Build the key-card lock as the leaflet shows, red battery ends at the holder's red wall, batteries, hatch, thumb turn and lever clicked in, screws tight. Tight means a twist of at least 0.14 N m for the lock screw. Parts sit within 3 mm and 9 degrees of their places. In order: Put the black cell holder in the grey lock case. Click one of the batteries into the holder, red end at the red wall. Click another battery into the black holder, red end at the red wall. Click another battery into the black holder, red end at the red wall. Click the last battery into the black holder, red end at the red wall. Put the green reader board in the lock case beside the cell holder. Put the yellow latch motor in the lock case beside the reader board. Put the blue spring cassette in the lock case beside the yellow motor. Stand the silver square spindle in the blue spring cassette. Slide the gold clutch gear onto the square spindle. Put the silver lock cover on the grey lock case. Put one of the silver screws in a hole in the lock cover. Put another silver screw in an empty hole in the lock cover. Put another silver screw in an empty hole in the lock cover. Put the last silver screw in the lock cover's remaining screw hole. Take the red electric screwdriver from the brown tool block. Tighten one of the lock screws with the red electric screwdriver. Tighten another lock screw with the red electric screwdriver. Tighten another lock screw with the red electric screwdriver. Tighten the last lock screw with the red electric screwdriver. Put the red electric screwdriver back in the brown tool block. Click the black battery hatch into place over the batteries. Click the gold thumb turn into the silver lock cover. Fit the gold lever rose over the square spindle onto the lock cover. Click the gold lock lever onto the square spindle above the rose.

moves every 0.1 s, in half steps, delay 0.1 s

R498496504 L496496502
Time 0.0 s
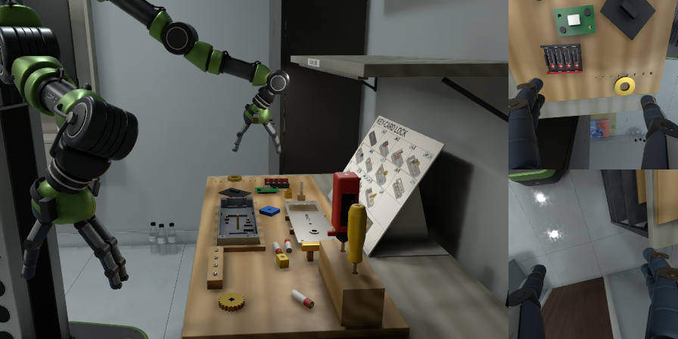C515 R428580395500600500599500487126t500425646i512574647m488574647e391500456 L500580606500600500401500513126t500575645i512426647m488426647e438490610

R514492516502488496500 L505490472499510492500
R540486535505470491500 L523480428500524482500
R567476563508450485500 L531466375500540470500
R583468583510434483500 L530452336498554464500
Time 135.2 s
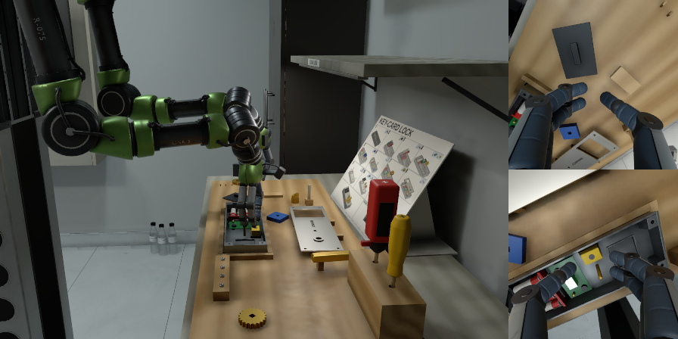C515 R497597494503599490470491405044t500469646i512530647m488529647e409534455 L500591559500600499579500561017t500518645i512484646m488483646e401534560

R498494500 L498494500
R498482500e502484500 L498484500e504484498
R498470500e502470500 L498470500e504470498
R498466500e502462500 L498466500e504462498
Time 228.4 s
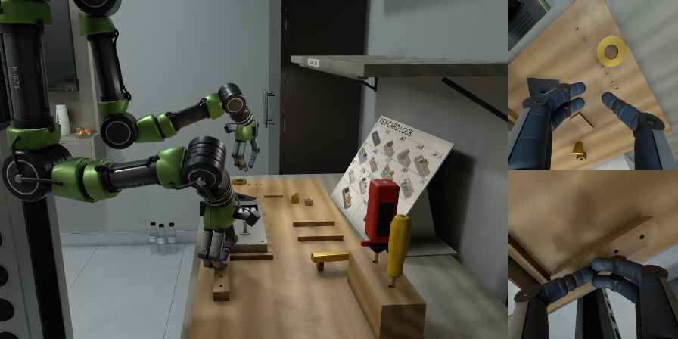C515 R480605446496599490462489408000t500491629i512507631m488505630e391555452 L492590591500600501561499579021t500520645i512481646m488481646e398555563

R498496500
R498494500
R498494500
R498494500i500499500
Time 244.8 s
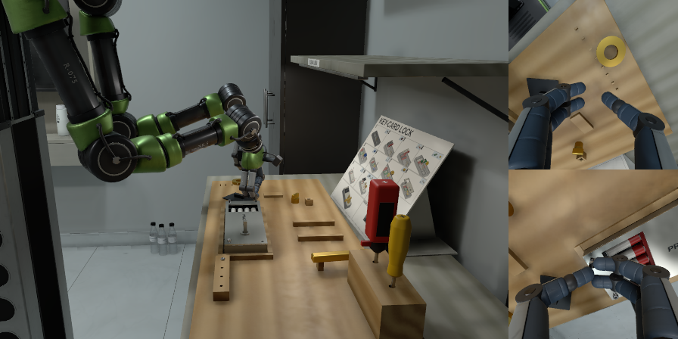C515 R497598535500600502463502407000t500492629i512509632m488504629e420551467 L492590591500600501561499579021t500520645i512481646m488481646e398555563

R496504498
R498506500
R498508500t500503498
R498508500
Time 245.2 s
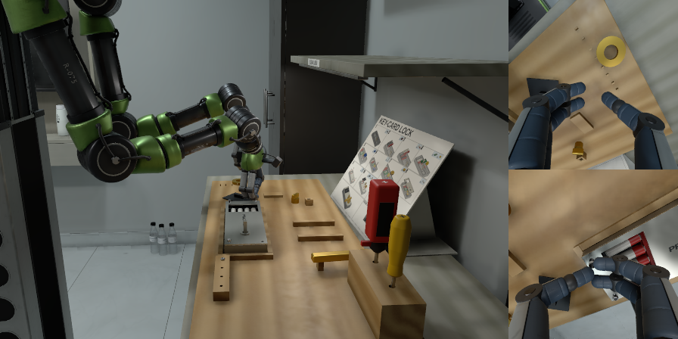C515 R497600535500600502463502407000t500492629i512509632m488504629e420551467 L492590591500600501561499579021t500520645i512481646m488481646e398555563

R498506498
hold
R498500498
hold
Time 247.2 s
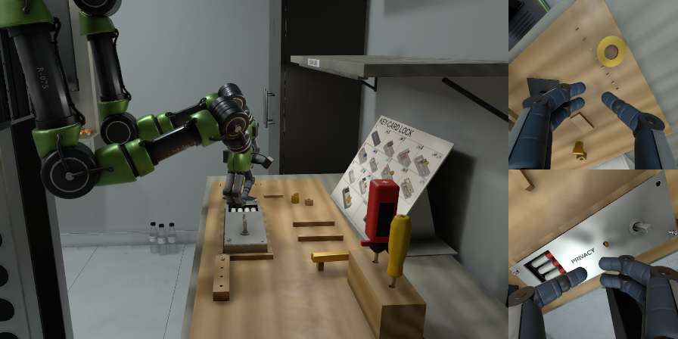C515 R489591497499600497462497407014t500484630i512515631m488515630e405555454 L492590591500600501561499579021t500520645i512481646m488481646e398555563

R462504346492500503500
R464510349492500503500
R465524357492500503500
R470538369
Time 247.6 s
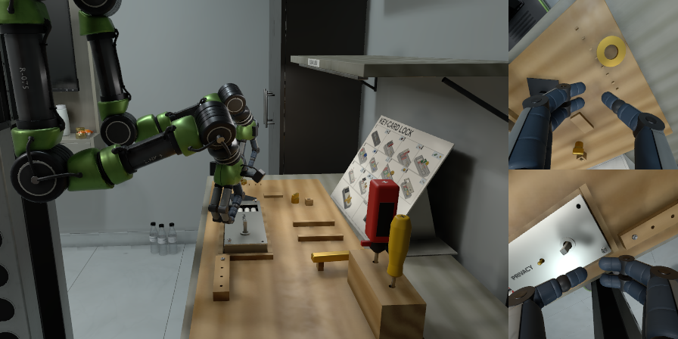C515 R483592471497600494462493408014t500484630i512515631m488515630e395556451 L492590591500600501561499579021t500520645i512481646m488481646e398555563

R476558402494500501500
R483566440496500502500
R491552471
hold
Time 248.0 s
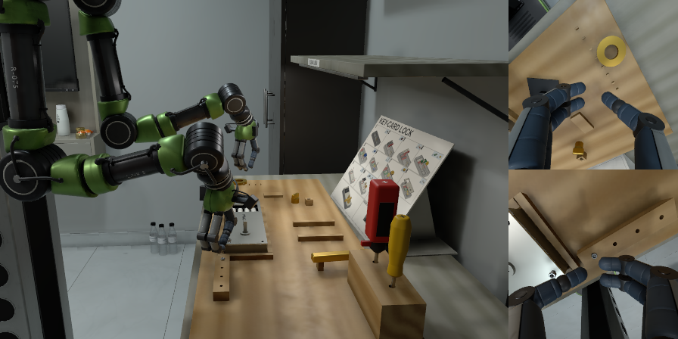C515 R479601455496600491463490408014t500484630i512515631m488515630e389555452 L492590591500600501561499579021t500520645i512481646m488481646e398555563

R498508498
hold
hold
hold
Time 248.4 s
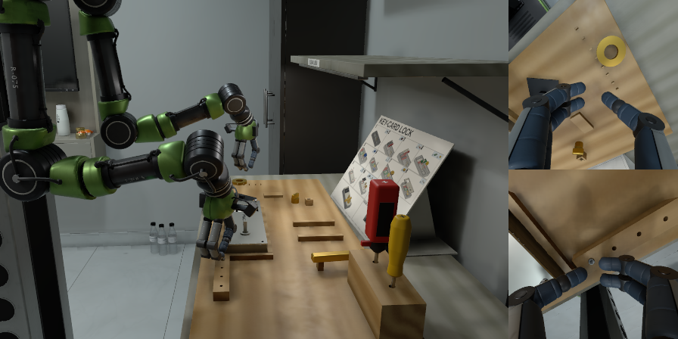C515 R479603454496599490463490408014t500484630i512515631m488515630e389555452 L492590591500600501561499579021t500520645i512481646m488481646e398555563

hold
R500502500
R502506498
R502508498
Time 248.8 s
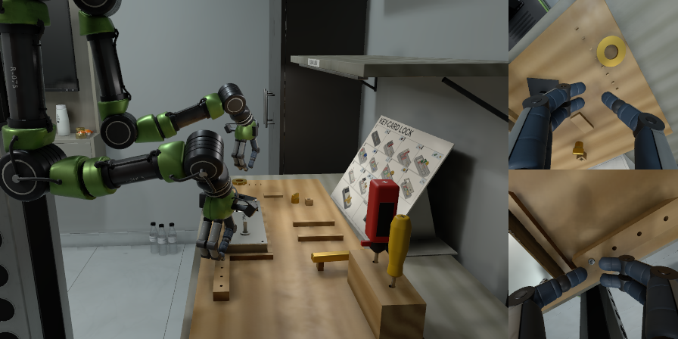C515 R479604454496599490463490408014t500484630i512515631m488515630e389555452 L492590591500600501561499579021t500520645i512481646m488481646e398555563

hold
R500504500
hold
hold
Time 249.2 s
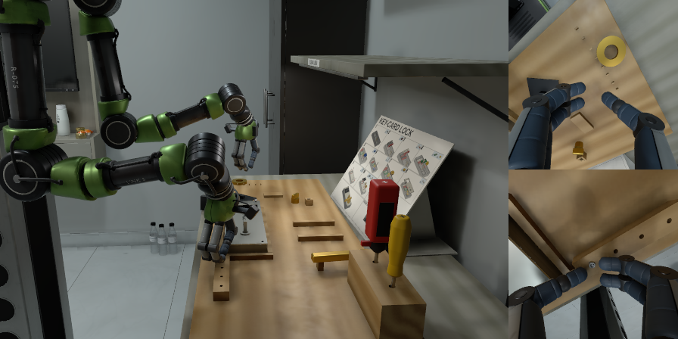C515 R479605454496599491463490408014t500485629i512515631m488515630e389555452 L492590591500600501561499579021t500520645i512481646m488481646e398555563

Rt500499500
R498500500
hold
hold
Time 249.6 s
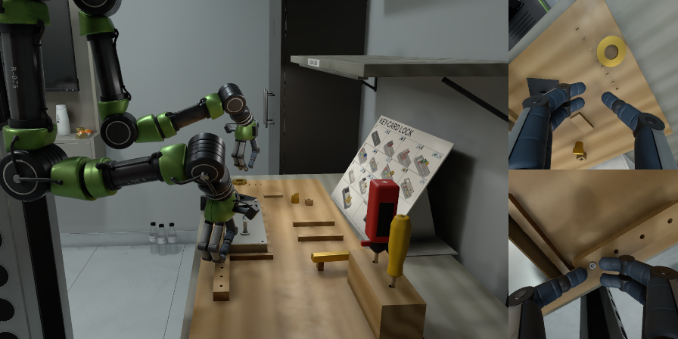C515 R480605454496599491463490408014t500484629i512515631m488515630e389555452 L492590591500600501561499579021t500520645i512481646m488481646e398555563

Rt500504500i500495500m500495500
hold
Rt500505500i500495500m500495500
Rt500505500i500495500m500495500
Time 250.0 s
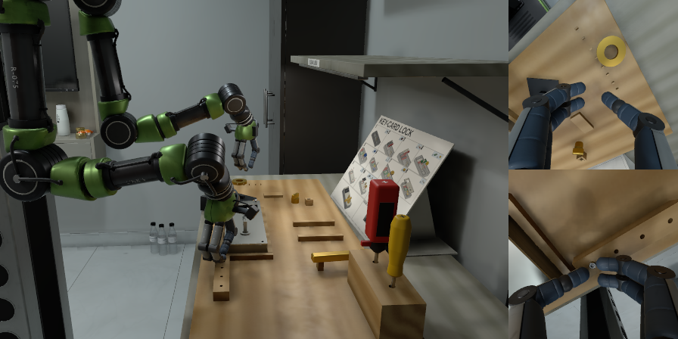C515 R479605454496599490463490408007t500487629i512511631m488511631e389555452 L492590591500600501561499579021t500520645i512481646m488481646e398555563

Rt500505500i500495500m500495500
Rt500505500i500495500m500495500
Rt500501500i500499500m500499500
Rt500501499i500498498m500500499
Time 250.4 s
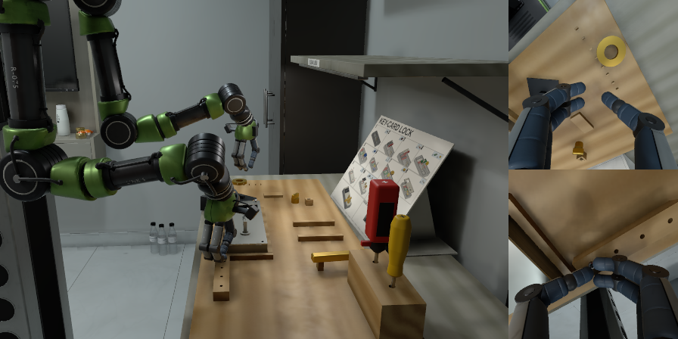C515 R479605454496599490463490408000t500492630i512508632m488506631e389555452 L492590591500600501561499579021t500520645i512481646m488481646e398555563

Rt500502498i500496497m500500499
Rt500503498i500495497m500498499
hold
hold
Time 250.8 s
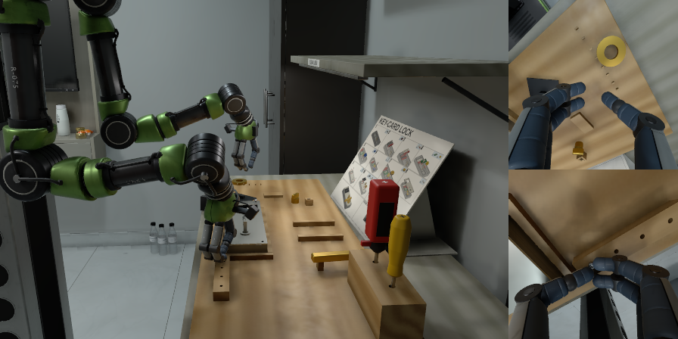C515 R479605454496599490463490408000t500492629i512508631m488506630e389555452 L492590591500600501561499579021t500520645i512481646m488481646e398555563

R498498500
hold
R498496500
hold
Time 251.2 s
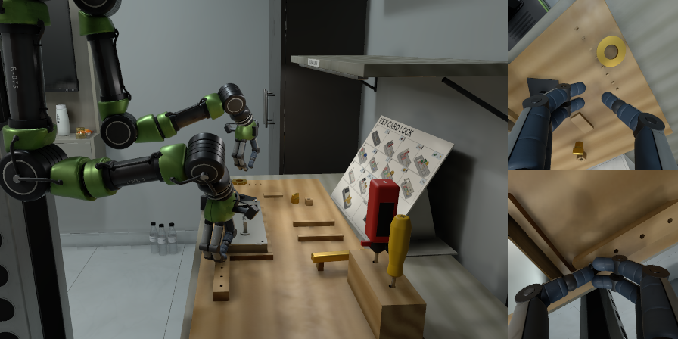C515 R479605454496599490463490408000t500492629i512508631m488504629e389555452 L492590591500600501561499579021t500520645i512481646m488481646e398555563

R498496500
R498496500
R498494500
R498492500
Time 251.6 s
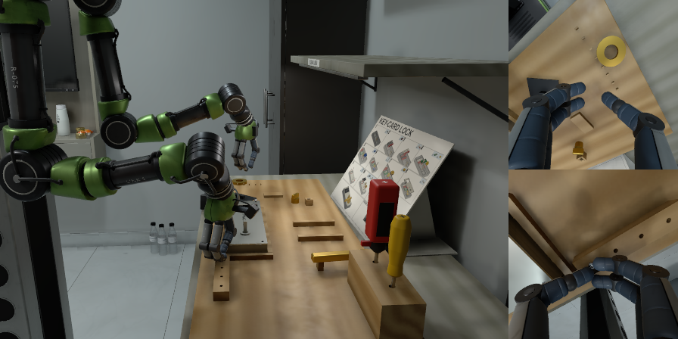C515 R479604454496599490463490408000t500492629i512508631m488504629e389555452 L492590591500600501561499579021t500520645i512481646m488481646e398555563

R498492500
R498492500
R498490500
R498488500
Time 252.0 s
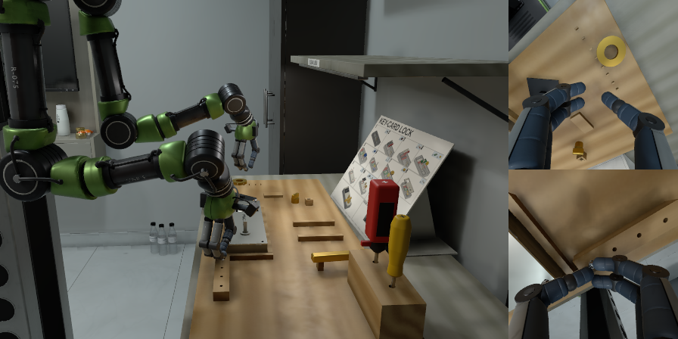C515 R479603454496599490463490408000t500492629i512508631m488504629e389555452 L492590591500600501561499579021t500520645i512481646m488481646e398555563

R498488500
R500488500
hold
R498494500
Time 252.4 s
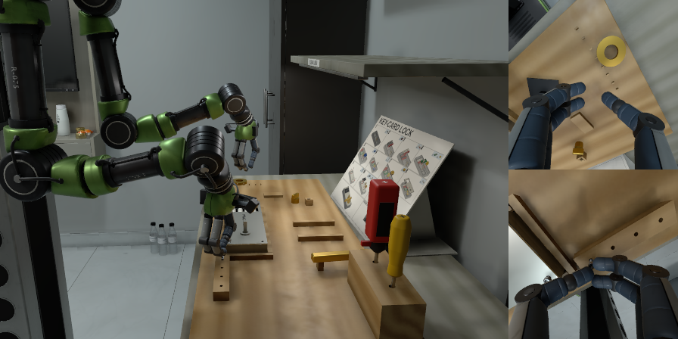C515 R479601454496599490463490408000t500492629i512508631m488504629e390555452 L492590591500600501561499579021t500520645i512481646m488481646e398555563

hold
hold
hold
R498496500
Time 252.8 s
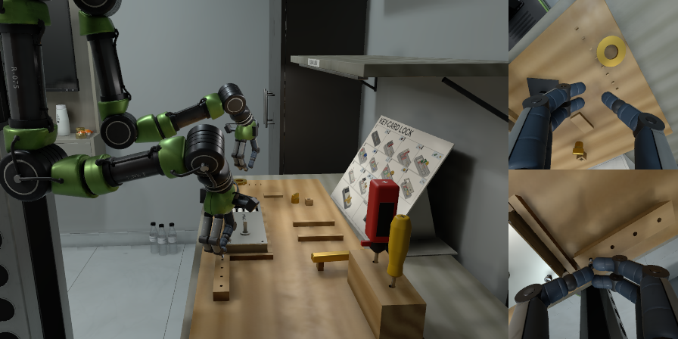C515 R479601454496599490463490408000t500492629i512508631m488504629e390555452 L492590591500600501561499579021t500520645i512481646m488481646e398555563

R500490500
R504482502
R509476507
R526474519504500498500
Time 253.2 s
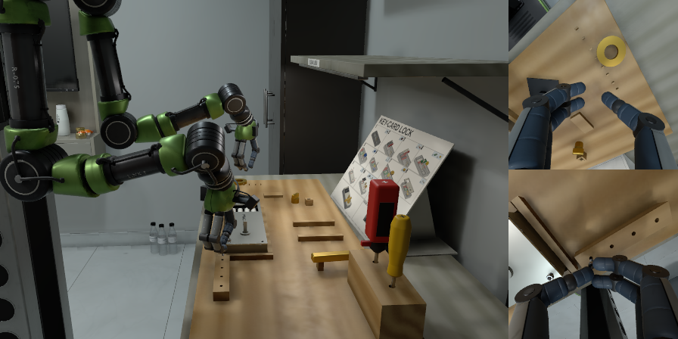C515 R480599455496599490463490408000t500492629i512508631m488504629e390555452 L492590591500600501561499579021t500520645i512481646m488481646e398555563

R546476534508500497500
R571484549511500495500
R585490561513500494500
R585502561513500494500
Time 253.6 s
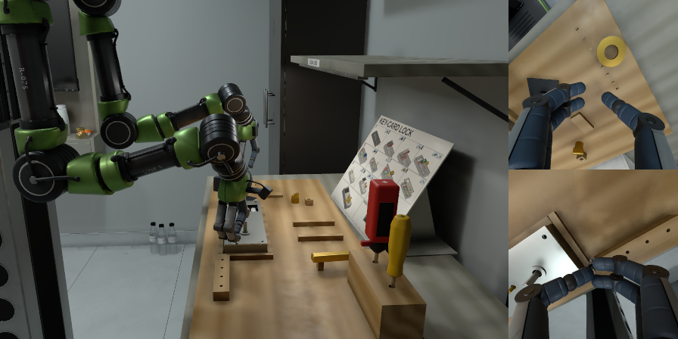C515 R489596461498600495462494408000t500492629i512508631m488504629e397556451 L492590591500600501561499579021t500520645i512481646m488481646e398555563

R572510553513500495500
R544510534508500497500
R520504515
hold
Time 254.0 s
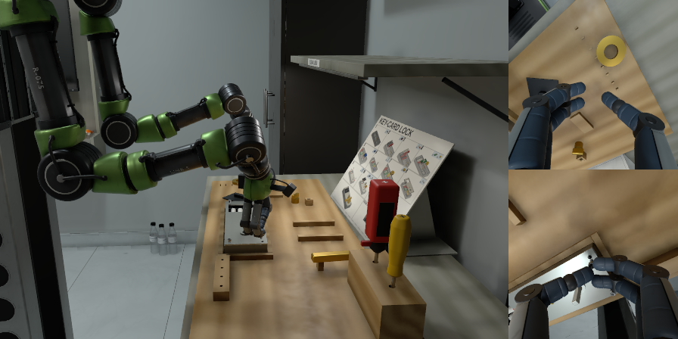C515 R500597469500600501462501407000t500492629i512508631m488504629e408555451 L492590591500600501561499579021t500520645i512481646m488481646e398555563

hold
hold
R498502500
R498504500
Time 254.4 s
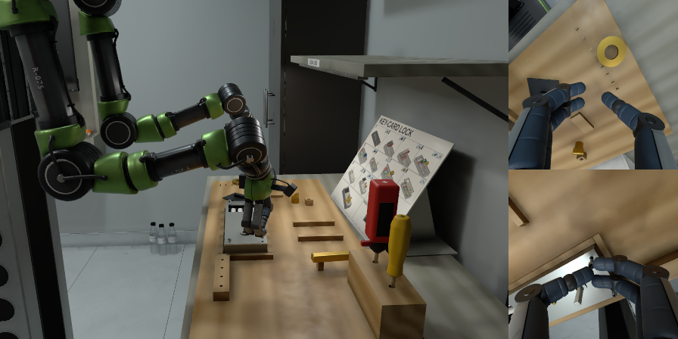C515 R501597469500600501462501407000t500492629i512508631m488504629e409555451 L492590591500600501561499579021t500520645i512481646m488481646e398555563

R496506500
R496506500
hold
hold
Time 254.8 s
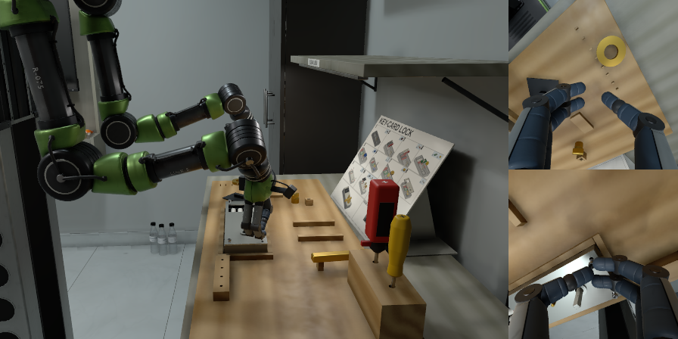C515 R500598469500600501462501407000t500492629i512508631m488504629e408555451 L492590591500600501561499579021t500520645i512481646m488481646e398555563

hold
R498500500
R498502500
R498504500
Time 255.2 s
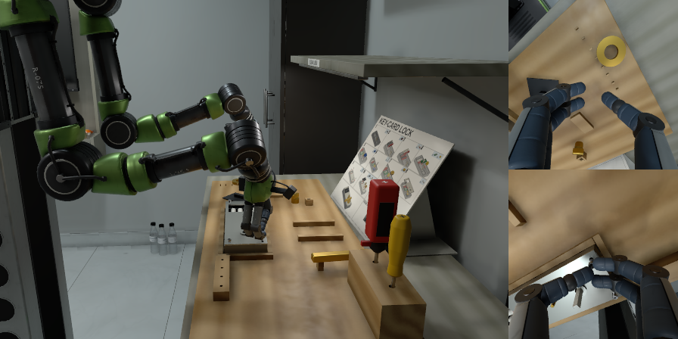C515 R500599469500600501462501407000t500492629i512508631m488504629e408555451 L492590591500600501561499579021t500520645i512481646m488481646e398555563

R498506500
R498508500
R498508500
Rt500502499i500494496
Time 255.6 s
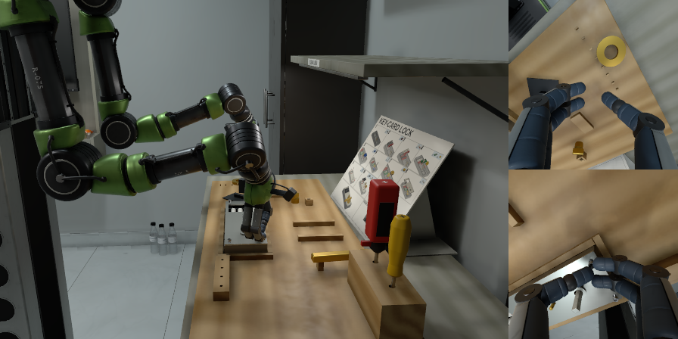C515 R500600469500600501462501407000t500492629i512508631m488504629e408555451 L492590591500600501561499579021t500520645i512481646m488481646e398555563

hold
R498500500
hold
hold
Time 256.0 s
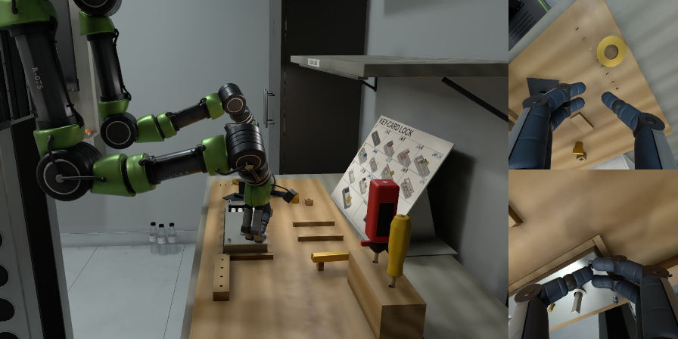C515 R500600470500600501462501407000t500491629i512508631m488504629e408555451 L492590591500600501561499579021t500520645i512481646m488481646e398555563

R498496500t500501500i500497499
R498492500t500500501i500499500
R498488500t500498500i500502500m500502500
R500484498t500497500i500504500m500503500
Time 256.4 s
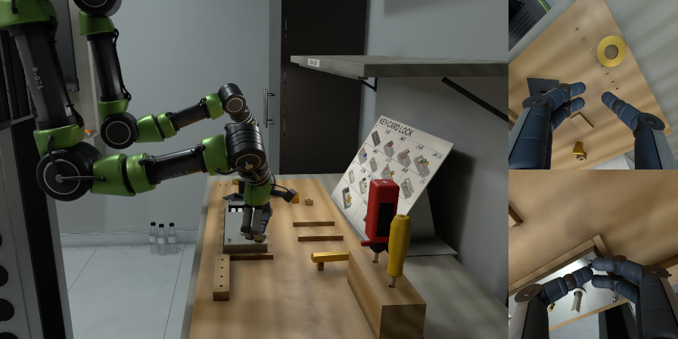C515 R500600469500600501462501407000t500491630i512507631m488504629e408555451 L492590591500600501561499579021t500520645i512481646m488481646e398555563

R503478494500504500500t500495499i500506500m500507500
R508470487502506500500t500494500i500506500m500509501
R517458474502512500500
R525448461504516502500t500497500
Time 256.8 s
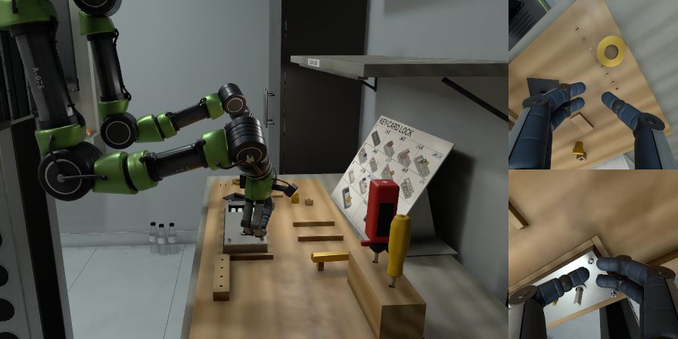C515 R501596468500600502460502408010t500486630i512513631m488511630e409555451 L492590591500600501561499579021t500520645i512481646m488481646e398555563

R530442455504518502500
R529444457504518502500
R520460470
hold
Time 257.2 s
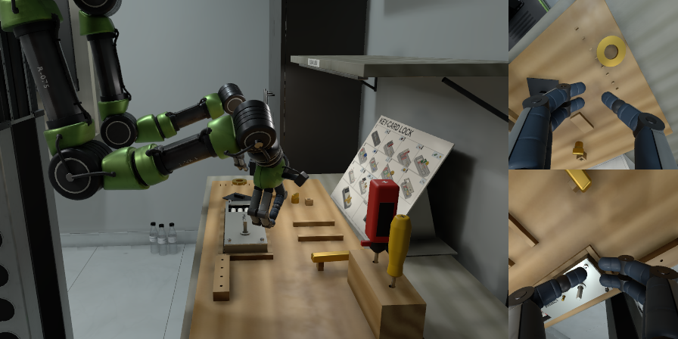C515 R507587461499600504451503413014t500484630i512515631m488514630e414554450 L492590591500600501561499579021t500520645i512481646m488481646e398555563

R500494496500502500500
R498498500
hold
Rm500501500
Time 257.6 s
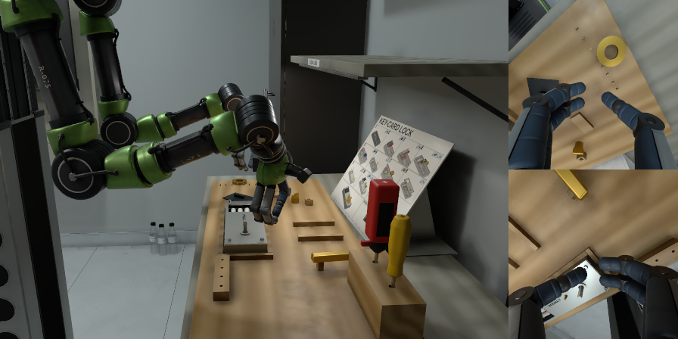C515 R507585460499600504450503414014t500484630i512515631m488514630e416554449 L492590591500600501561499579021t500520645i512481646m488481646e398555563

Rt500493507i500507506m500507507
Rt500475516i500525515m500525516
Rt500454517i500541517m500540517
Rt500452510i500547510m500547510
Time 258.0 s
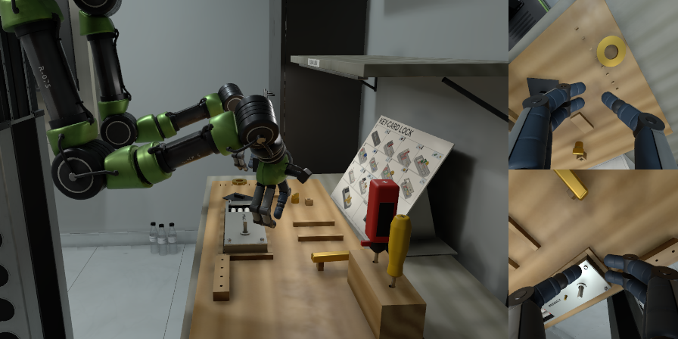C515 R507585460499600504450503414040t500470641i512528641m488528642e416554449 L492590591500600501561499579021t500520645i512481646m488481646e398555563

Rm500534502
Rt500480497i500521498m500522498
Rt500491498i500511498m500511498
hold
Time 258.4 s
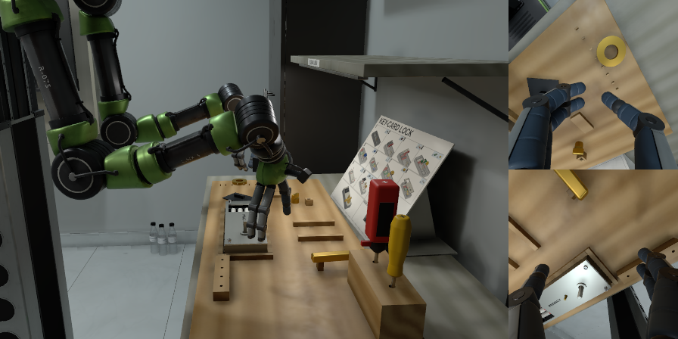C515 R507585460499600504450503414125t500428646i512569647m488570647e416554449 L492590591500600501561499579021t500520645i512481646m488481646e398555563

R499498494500502500500t500504500i500496500m500497500
R500498464502510500500t500512500i500488500m500488500
R501500426504518500500
R504500386506528503500t500511499i500490499m500490499
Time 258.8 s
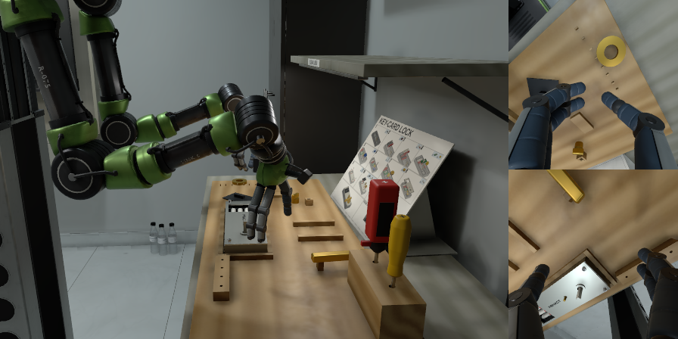C515 R508585457499600505447504415115t500433646i512564647m488565647e416554449 L492590591500600501561499579021t500520645i512481646m488481646e398555563

R505500362506534503500t500511499i500491499m500490499
R506500350506536503500t500502500i500498500m500499500
R505502345506538503500t500506501i500495501m500495501
R507500344508538503500t500502500i500498500m500499500
